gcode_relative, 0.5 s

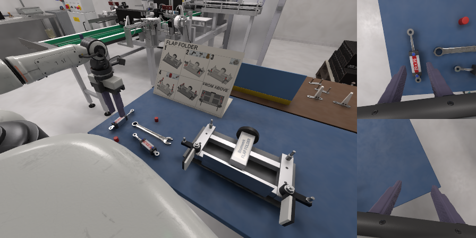R 436 -349 143, 38 -3 -92, -28 -96 -8, 70. L 271 608 70, 0 0 -100, 32 -95 0, 48. Base. Camera 127 61 482, 50 54 -67, 73 -68 0

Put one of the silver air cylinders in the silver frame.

T2 G91 G1 X-0.6 Y1.7 Z-15.4 A-0.1 B0.1 C0.3 S48.0
